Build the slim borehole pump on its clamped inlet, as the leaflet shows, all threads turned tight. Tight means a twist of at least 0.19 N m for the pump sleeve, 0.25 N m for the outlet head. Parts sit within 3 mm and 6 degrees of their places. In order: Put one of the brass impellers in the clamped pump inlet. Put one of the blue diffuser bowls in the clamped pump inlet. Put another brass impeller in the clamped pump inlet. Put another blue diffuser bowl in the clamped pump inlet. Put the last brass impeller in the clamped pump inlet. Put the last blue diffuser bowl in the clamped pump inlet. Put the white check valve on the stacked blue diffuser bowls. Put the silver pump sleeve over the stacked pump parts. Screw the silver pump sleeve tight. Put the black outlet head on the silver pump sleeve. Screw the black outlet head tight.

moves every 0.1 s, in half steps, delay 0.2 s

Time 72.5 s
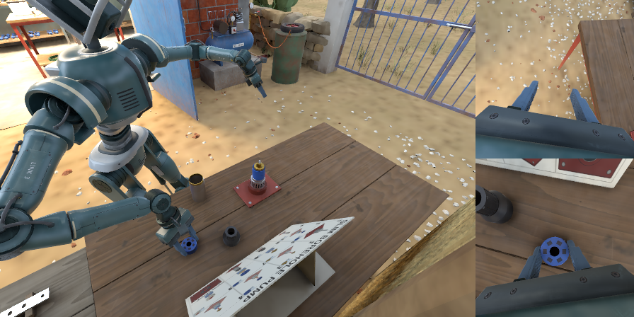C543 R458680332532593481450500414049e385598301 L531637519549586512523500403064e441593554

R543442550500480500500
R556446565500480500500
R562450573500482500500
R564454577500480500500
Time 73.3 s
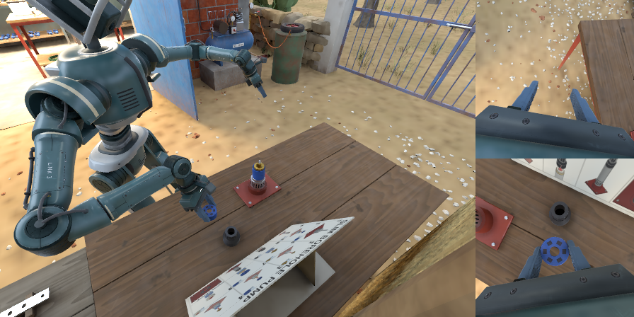C543 R477660354536593490474500403049e404603306 L531637519549586512523500403064e441593554

R566454578500478498500
R566454576500478498500
R564454577500478500500
R560456573500480500500
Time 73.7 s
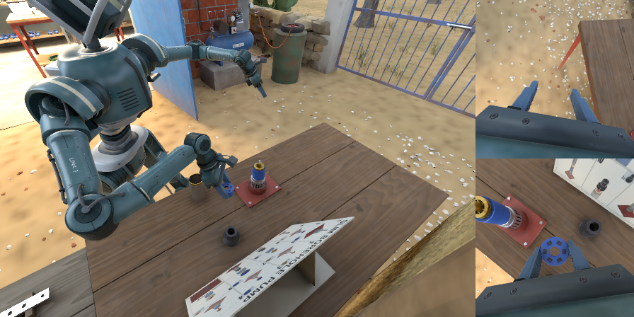C543 R491650371537593496490500401049e422604316 L531637519549586512523500403064e441593554

R556462565500482498500
R547468555502484498500
R539472546502486500500
R530478534500490500500
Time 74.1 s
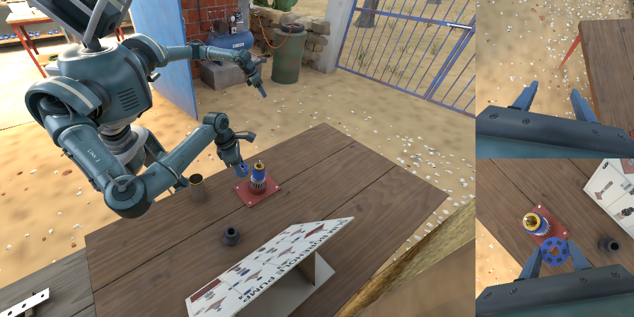C543 R504641386537593501505499400049e437602328 L531637519549586512523500403064e441593554

R521486523500494500500
R511492511
hold
hold
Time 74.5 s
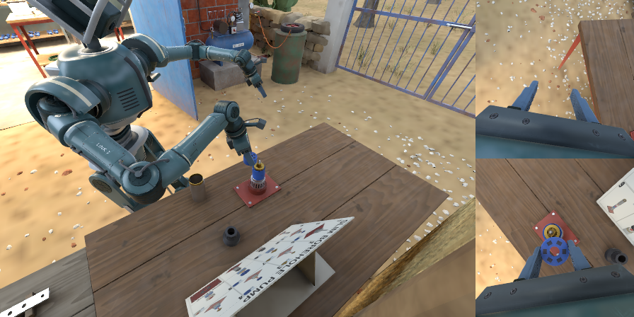C543 R511636394537593505513500401049e443599335 L531637519549586512523500403064e441593554

hold
hold
R518502503
R536502506
R540500506
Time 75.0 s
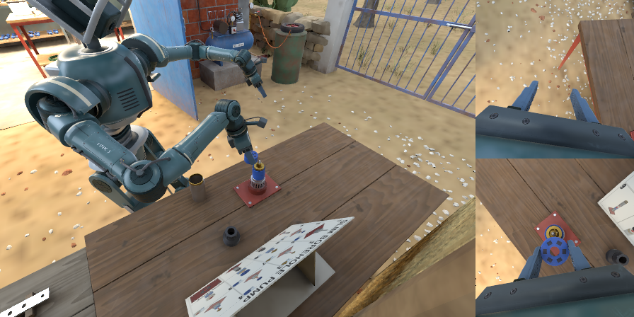C543 R511636394537593505513500401049e443599335 L531637519549586512523500403064e441593554

R532500504
R518506503
R506516502
R500530500
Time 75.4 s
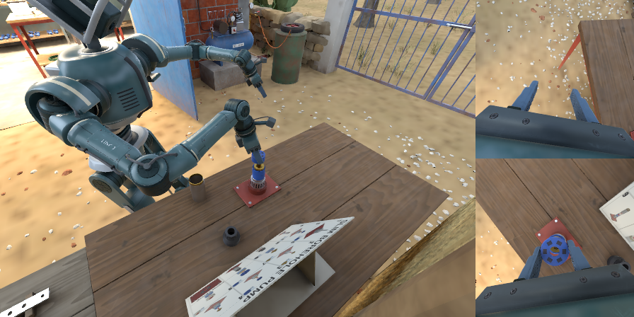C543 R518636395537593505513500401049e446598340 L531637519549586512523500403064e441593554

R500536500
R500534500
R500528500
R500520500
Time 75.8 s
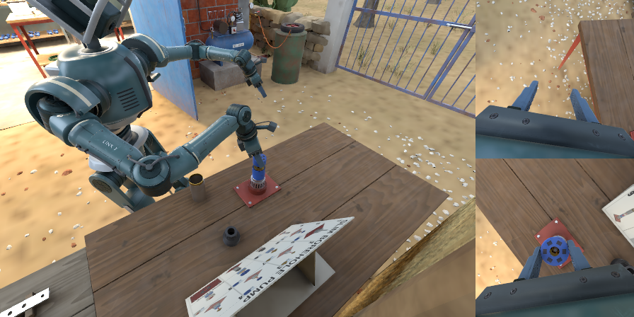C543 R519641395537593505513500401049e446600340 L531637519549586512523500403064e441593554

R500514500
R500510500
R500508500
R500506500
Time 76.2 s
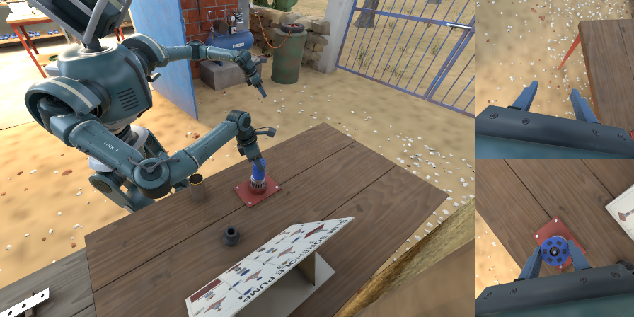C543 R519646396537593505513500401049e445602340 L531637519549586512523500403064e441593554

hold
hold
R500502500500500500516
hold
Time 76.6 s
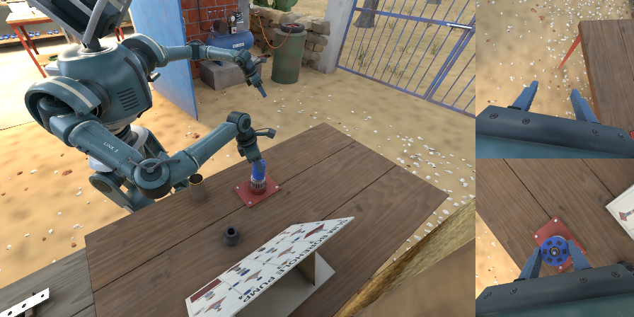C543 R519647395537593505513500401049e445603341 L531637519549586512523500403064e441593554

hold
hold
R500498500
hold
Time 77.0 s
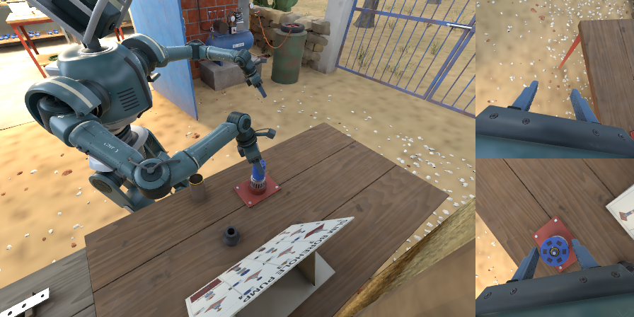C543 R519647396537593505513500401065e445603341 L531637519549586512523500403064e441593554

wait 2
E492499
E468498
E435496
E403493
E384492
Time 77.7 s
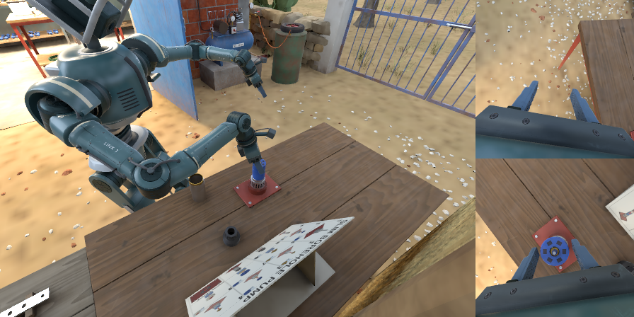C543 R519647396537593505513500401065e445603340 L531637519549586512523500403064e441593554

E381491
E398493
E430495
hold
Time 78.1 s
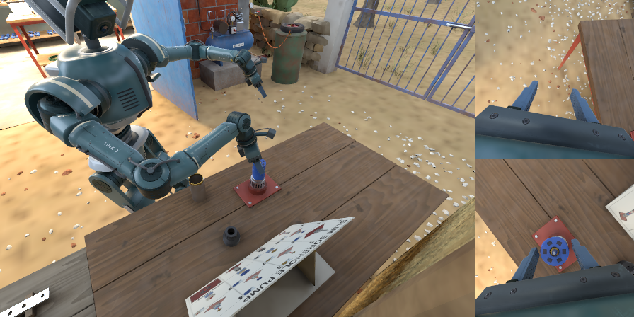C543 R519647395537593505513500401065e445603340 L531637519549586512523500403064e441593554

hold
hold
hold
hold
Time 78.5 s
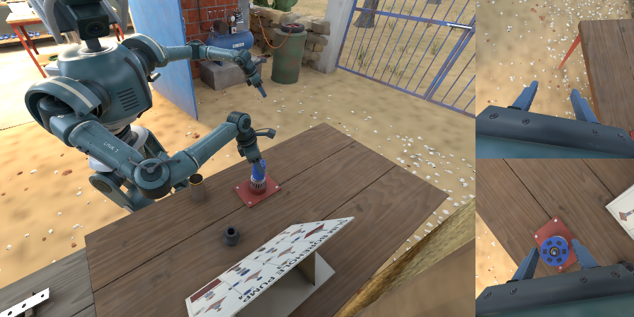C543 R519647395537593505513500401065e445603340 L531637519549586512523500403064e441593554

hold
R493480498500502500504
R483458491499508499508
R468444473499512499500
R454448453499516499500
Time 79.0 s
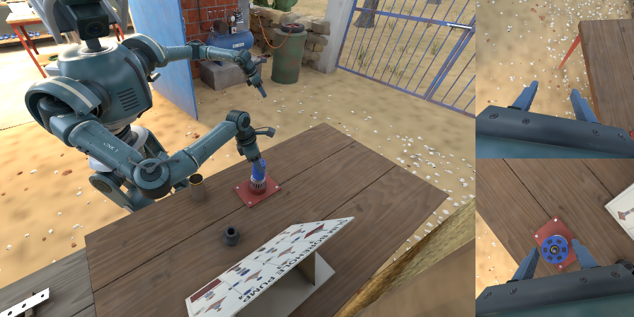C543 R518644395537593504512500401065e445602340 L531637519549586512523500403064e441593554

R444462431499518499500
R437480419500518500503
R433490411500518500500
R433492409500518500500
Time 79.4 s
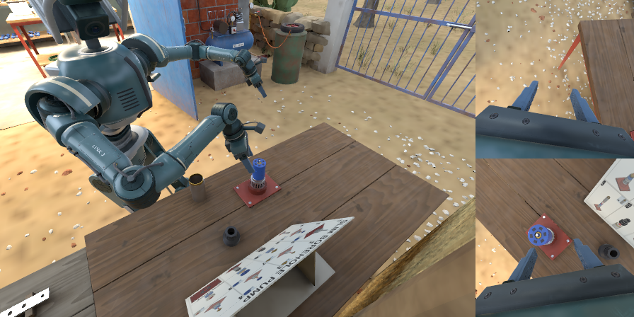C543 R508635384539592499500499400074e440599331 L531637519549586511523500403064e441593554

R435492407500518500500
R436492406499518499500
R440492404499520499500
R445492403499520501503
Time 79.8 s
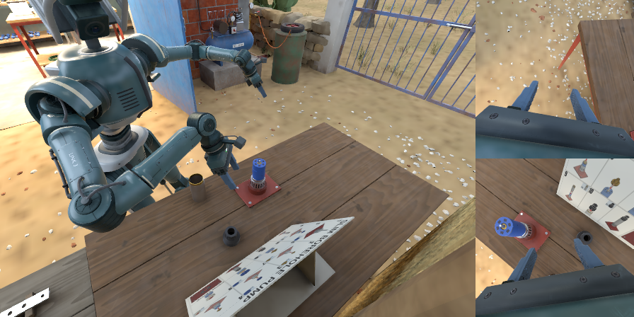C543 R494633365540592494487499401074e425598315 L531637519549586511523500403064e441593554

R452492402499520501500e414466455
R455490399499518499500e410464462
R459490398499518499500
R460492396500518500500
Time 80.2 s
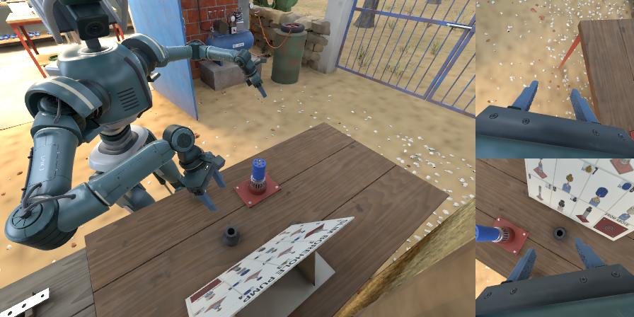C543 R483631344539591487473498404077e406593304 L531637519549586511523500403064e441593554

R466492394499518499500
R469492394499516499500
R473492392499516499500
R474492391499516499500
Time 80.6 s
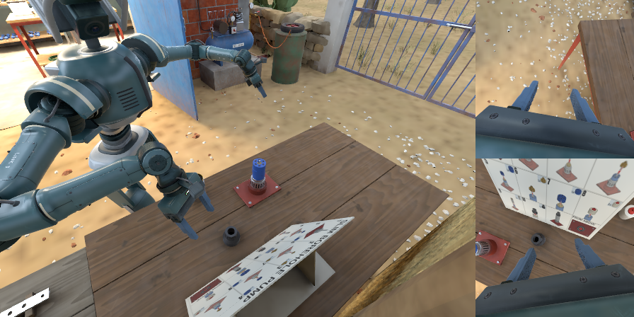C543 R474629322538591482461498408077e388586299 L531637519549586511523500403064e441593554

R477492391499516499500
R479492389499516499503
R482494392500518500500
R483494391499518499500
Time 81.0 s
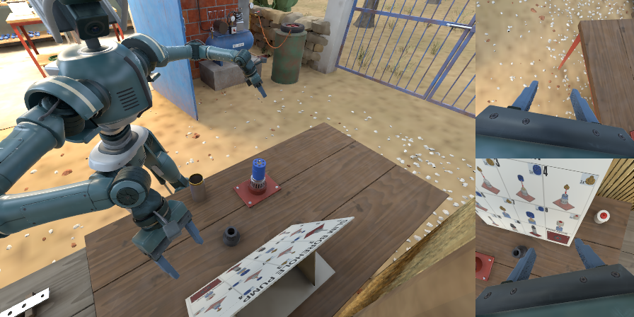C543 R469627298537590477450498413077e376581299 L531637519549586511523500403064e441593554

R482492389500518497500
R482492389499518499500
R483496391499518499500
R484506392499518499500
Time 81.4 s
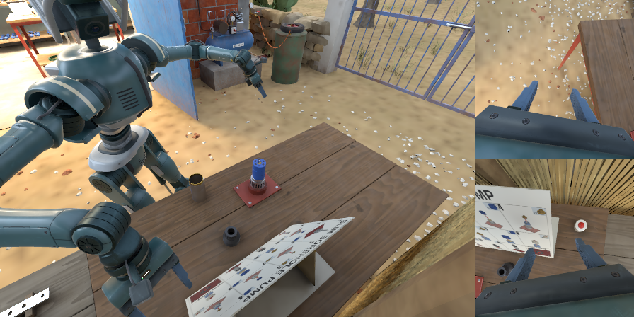C543 R465625275534590473439499421080e371578299 L531637519549586511523500403064e441593554

R484532404497520497500
R485560419497524497500
R491586448499522499500
R496602476499520499500
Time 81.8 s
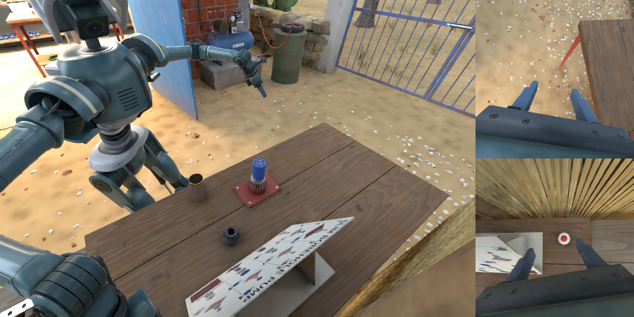C543 R461629253531589467428499430080e374580299 L531637519549586511523500403064e441593554

R499602493499518499500
R499594499499516499500
R499580499499512499500
R500566500499510499500
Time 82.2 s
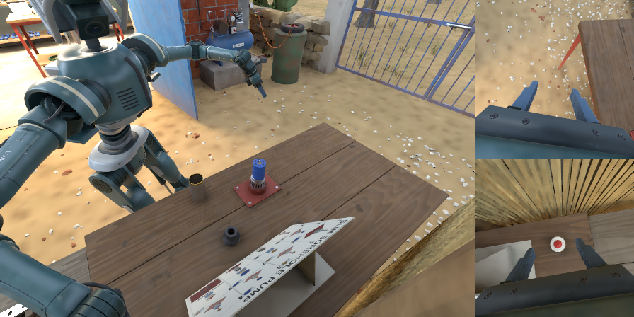C543 R460650248527589463419500441080e378584299 L531637519549586512523500403064e441593554

R500548500499508499500
R500534500500506500500e513506502
R499518499
hold
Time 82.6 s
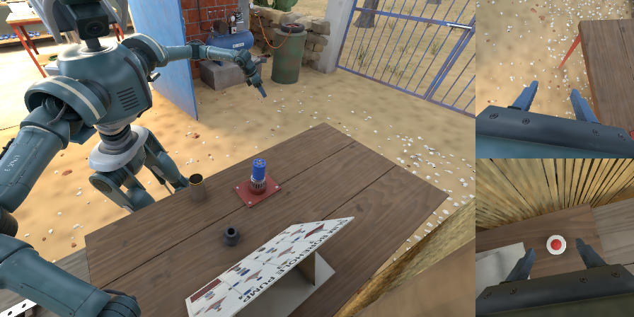C543 R460663248525588460415500447080e381589299 L531637519549586512523500403064e441593554

hold
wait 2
R503510497500500500497
R507524493500500500493
R511538489
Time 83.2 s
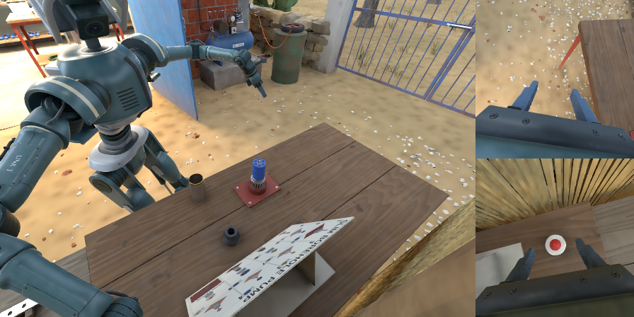C543 R460664248525588460415500448080e383589300 L531637519549586512523500403064e441593554

R511544489499500499497
R507544493
R503540497
R501532499
